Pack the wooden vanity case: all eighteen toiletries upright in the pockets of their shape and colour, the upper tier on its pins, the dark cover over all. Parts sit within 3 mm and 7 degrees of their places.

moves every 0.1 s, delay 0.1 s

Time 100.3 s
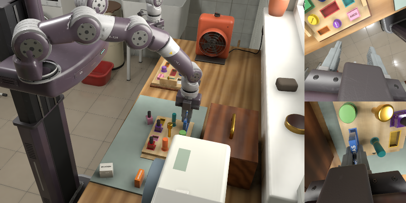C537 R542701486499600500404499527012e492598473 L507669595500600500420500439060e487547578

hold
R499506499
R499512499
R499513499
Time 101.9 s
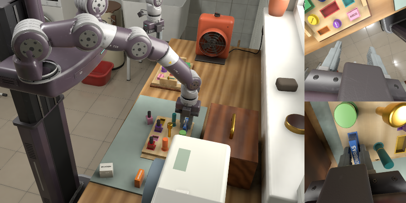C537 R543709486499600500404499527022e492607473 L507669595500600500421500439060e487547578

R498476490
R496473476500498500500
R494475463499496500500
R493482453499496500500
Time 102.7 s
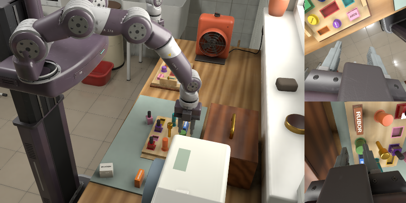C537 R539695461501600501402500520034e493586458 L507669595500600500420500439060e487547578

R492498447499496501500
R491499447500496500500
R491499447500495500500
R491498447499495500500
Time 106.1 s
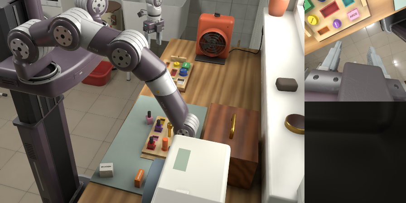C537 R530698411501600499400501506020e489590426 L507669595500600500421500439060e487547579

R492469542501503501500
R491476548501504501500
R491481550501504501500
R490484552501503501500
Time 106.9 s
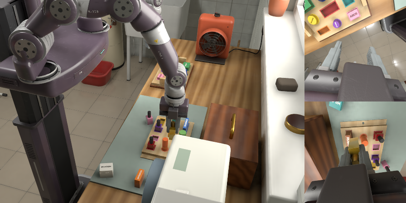C537 R524681452500600499401500516020e486567451 L507669595500600500421500439060e487547578

R490497554501503500500
R490500554501504500500
R490504554501504500500
R490512552501503500500
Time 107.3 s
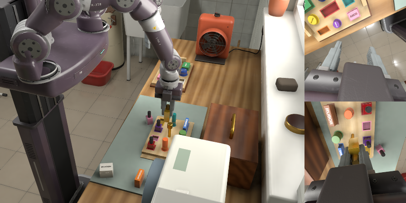C537 R521681475500600499402500521020e484565466 L507669595500600500421500439060e487547578

R490520548501503500500
R491529538501503500500
R494534527501503500500
R496532515
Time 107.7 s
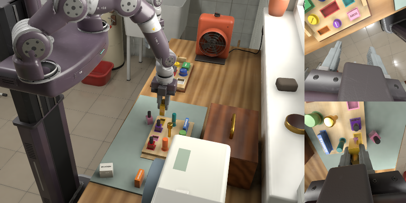C537 R518691494499600499403500526020e483574479 L507669596500600500421500439060e487547578

R497524507501502499500
R498513502
hold
hold
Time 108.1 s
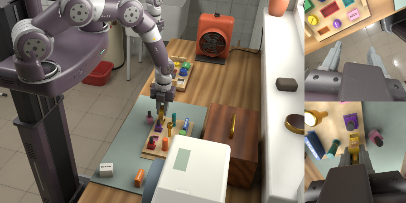C537 R518700497500600500404500528020e484583483 L507669595500600500420500439060e487547578

hold
R499506499
R499513499
R499514499
R499511499
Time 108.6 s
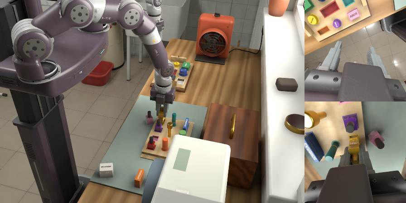C537 R518703497500600500404500528020e484586483 L507669595500600500421500439060e487547578

R499509499
R498507499
R499503500
hold
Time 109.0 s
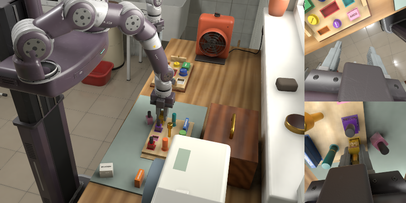C537 R518707497500600500404500528020e485590483 L507669595500600500421500439060e487547578

hold
R498500499500500500510
hold
hold
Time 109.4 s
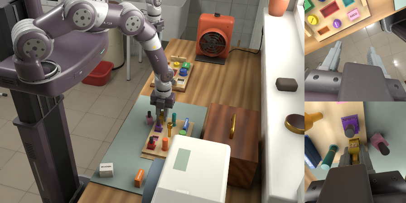C537 R518708497500600500404500528030e485591483 L507669595500600500421500439060e487547578

hold
R499497499
R499488499
R499478498500499500500
R501469492500495500500
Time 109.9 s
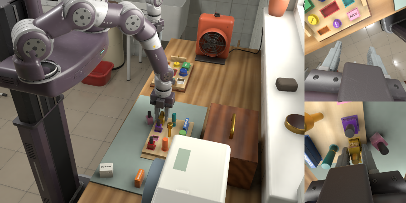C537 R518706497500600500404500528030e485589483 L507669595500600500421500439060e487547578

R502466482500491500500
R505473469500486500500
R507483458500483500516
R507491453500481500500
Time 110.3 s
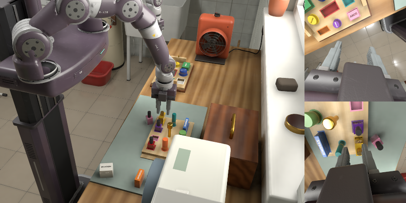C537 R519693490500600500401500515030e484577477 L507669595500600500421500439060e487547578

R507495452499481500500
R507498452499481500500
R507499451499481500500
R507500451499481500500
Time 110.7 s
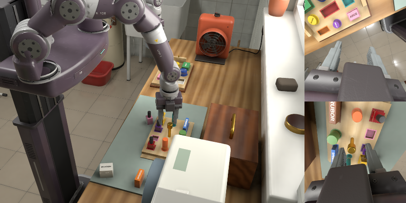C537 R522691469500600501401500487046e487574464 L507669595500600500420500439060e487547578

R507501451499481500500
R507502451499481500500
R508504451499481500500
R508506452499481500500
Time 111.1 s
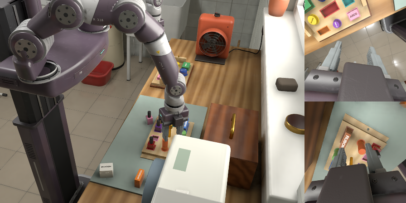C537 R525691449500600500409500459046e489575450 L507669595500600500421500439060e487547578

R506510453500481500500
R506515458500482499500
R505520465499483499500
R503521477499487499500
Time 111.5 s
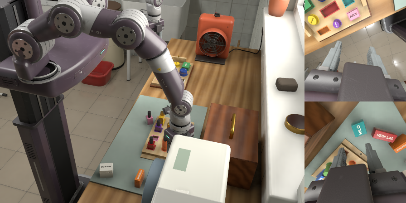C537 R529696429499600501423500436046e490582437 L507669595500600500421500439060e487547578

R501518488499491499500
R499510495499495500500
R499503498
hold
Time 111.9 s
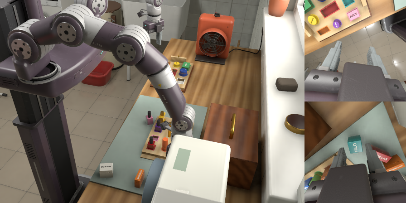C537 R530703423499600500433500425046e491590433 L507669595500600500421500439060e487547579

R499499500500500499500
hold
hold
R498509499
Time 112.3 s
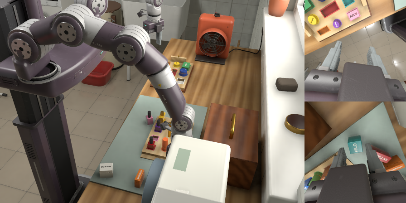C537 R530703423500600500434500425046e491590433 L507669595500600500421500439060e487547578

R498517499
R499519499
R500515500
R499509500
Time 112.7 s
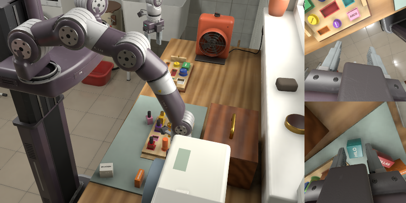C537 R529709423499600500434500425046e491595433 L507669595500600500421500439060e487547578

hold
hold
R499499499500500500460
R499499499500500500460
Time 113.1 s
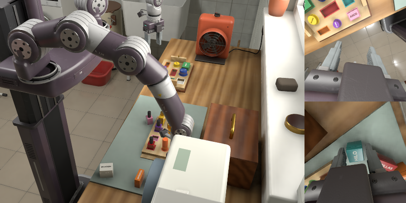C537 R530712423500600500434500425046e491598433 L507669595500600500421500439060e487547579

R499499499500500500468
hold
hold
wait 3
R499489500500501500500
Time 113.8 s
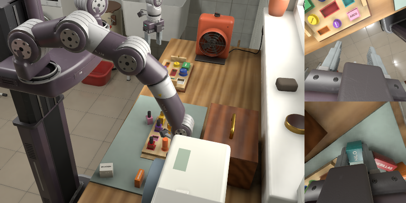C537 R530712423500600500434500425032e491598433 L507669595500600500421500439060e487547579

R498478502500502500500
R496467509500507500500
R493462519500513500500
R490463531501517500500
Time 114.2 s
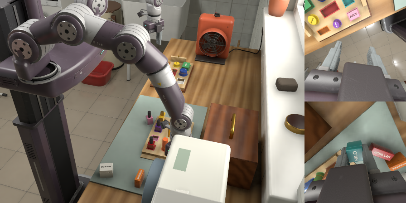C537 R529701426500600499428500431032e491589435 L507669595500600500421500439060e487547579

R487469540501517501500
R485476546501518501500
R484482548501518501500
R484486550501518501500
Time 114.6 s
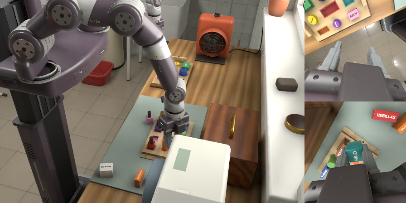C537 R524689443501600499412500452032e488574445 L507669595500600500421500439060e487547579

R483489551501518501500e496485534 Le499500500
R483491551501518500500
R483493551501518500500
R483494551501518501500
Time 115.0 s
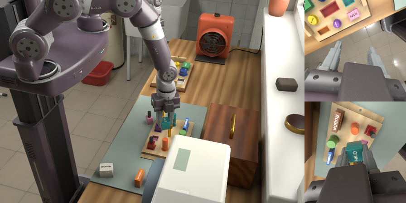C537 R518685466501600499403500477032e485567460 L507669595500600500421500439060e487547578

R483494552501518501500
R484496552501518500500
R484499551501518500500
R484504548501517500500
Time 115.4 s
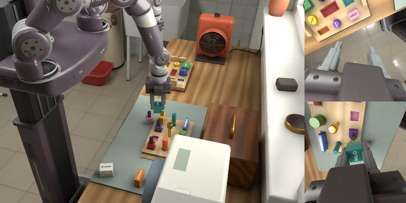C537 R511683488500600499400500504032e481565475 L507669595500600500421500439060e487547578

R486509542501516500500
R490514529501513500500
R494517515501509500500
R497511505
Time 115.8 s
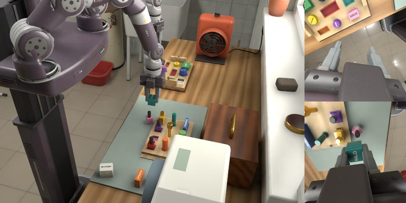C537 R507688503500600499403500525032e477569487 L507669596500600500421500439060e487547578

R498503501
hold
hold
hold
hold
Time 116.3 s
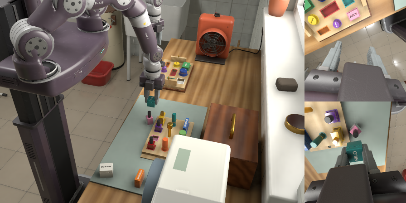C537 R507690504500600500404500527032e477572488 L507669595500600500421500439060e487547578

hold
hold
R499499500
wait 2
R499499499
B500502500
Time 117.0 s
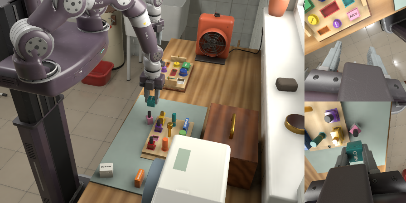C537 R507690505500600500404500527032e477572488 L507669595500600500421500439060e487547578

B500508500
B500517500
B500527500
L500501503499500500500 B500535500
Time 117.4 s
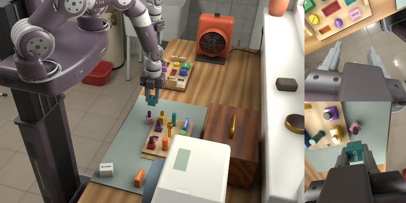C537 R508690507500600500404500527032e479572492 L508669598500600501420500439060e488547582

B500542500
B500548500
B500553500
B500557500
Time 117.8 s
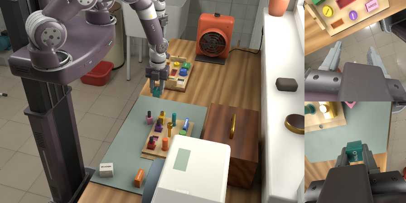C537 R513690525500600500404500527032e484572509 L513669616500600500420500439060e493547599

B500560500
B500560500
B500560500
B500557500
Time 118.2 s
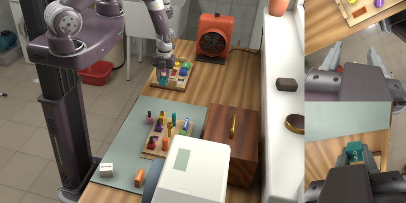C537 R521690549500600500404500527032e491572533 L521669640500600500421500439060e501547623

B500553500
B500548500
L498498498 B500541500
B500534500
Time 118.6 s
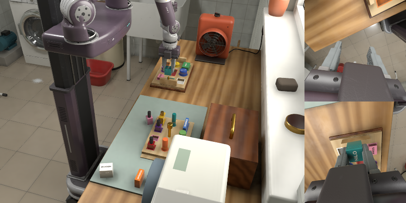C537 R527690572500600500404500527032e498572555 L528669663500600499420500439060e507547645

B500526500
B500517500
B500508500
hold
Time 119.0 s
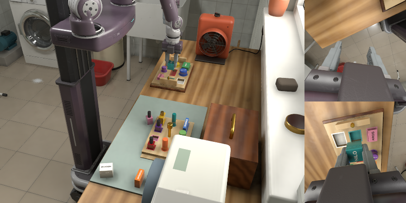C537 R531690583500600500404500527032e502572566 L531669674500600499420500439060e511546656

hold
hold
hold
hold
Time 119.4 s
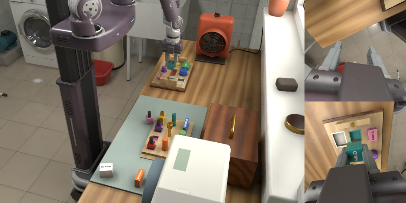C537 R531690583500600500404500527032e502572567 L531669673500600500420500439060e511547657

hold
hold
hold
R498506499
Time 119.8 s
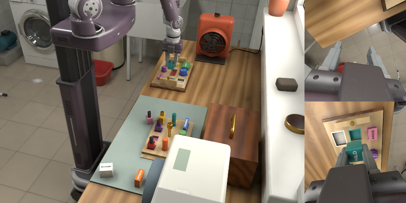C537 R531690583500600500404500527032e502572567 L531669674500600500421500439060e511547657

R498515499
R499523499
R499527498
R498525498
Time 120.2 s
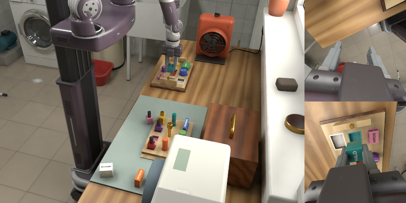C537 R531696583500600500404500527032e503577568 L531669674500600500420500439060e511547657

R498517498
R498508499
hold
hold
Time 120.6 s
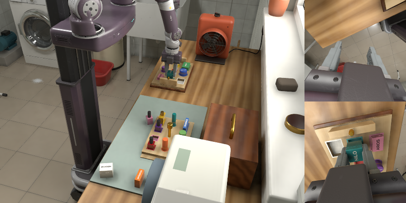C537 R531704583500600500404500527032e504584568 L531669674500600500420500439060e511547657

hold
R500503500
R500507500500501500500
R500509500
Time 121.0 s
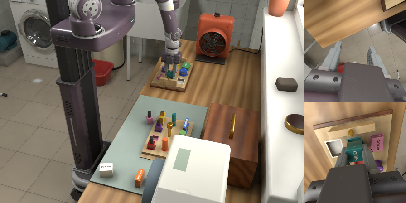C537 R531705583500600500404500527032e504585568 L531669674500600500420500439060e511547657

R499510500
R499510500
R499508499
R499504499
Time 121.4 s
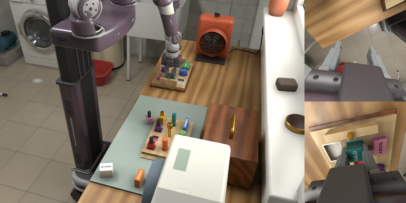C537 R531710583500600500404500528032e505590569 L531669674500600500420500439060e511547657

R499501499
hold
hold
R499499499500500500510
hold
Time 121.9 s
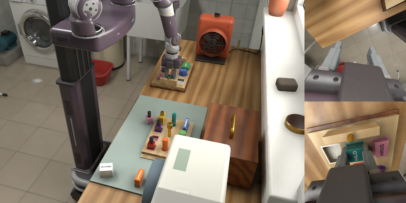C537 R531711583500600500404500528032e505591569 L531669674500600500420500439060e511547657

hold
hold
R499494500
R499484500
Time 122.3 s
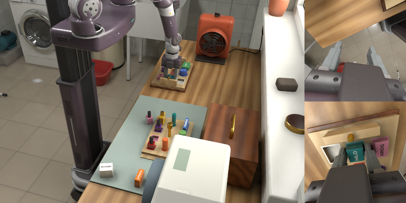C537 R531711583500600500404500528042e505591569 L531669674500600500420500439060e511547657

R496475493500497500500
R491471480500492500500
R486474468500487500500
R482482457500485500500
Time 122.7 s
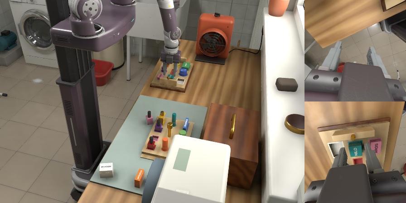C537 R529700578500600500402500520042e504581566 L531669674500600499420500439060e511547657

R480490452499484500507
R479495450499483500500
R478497450499483501500
R478498450499483501500
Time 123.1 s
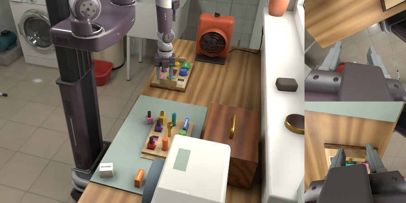C537 R520697558500600500400500495049e505572555 L531669674500600500420500439060e511547657

R478499449499482500500e512495465 Le499500500
R478499449500482500500
R480499449499483500500
R479499450499483500500
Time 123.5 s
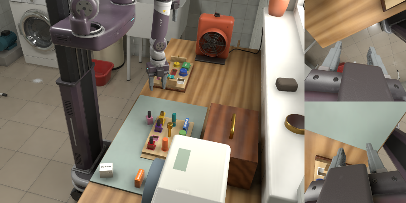C537 R511696536500600501405500469049e508569539 L531669674500600499420500439060e511547657

R478499450499483500500
R477499449499483500500
R478499450498483500500
R478499450498483500500
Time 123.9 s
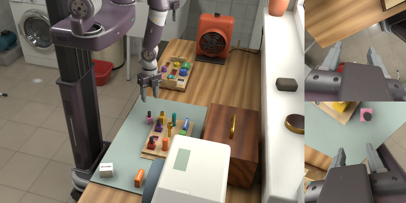C537 R502696515501600501416501446049e506569517 L531669674500600499420500439060e511547657

R478499450499483501500
R478499450499483501500
R479500450498483500500
R479500450498483500500
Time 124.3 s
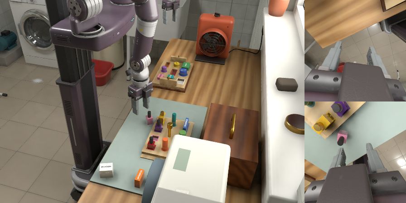C537 R493695494500600501432501426049e497569495 L531669674500600500420500439060e511547657

R478499450499483501500
R478499451499483501500
R479499450499483500500
R480499451499483500500
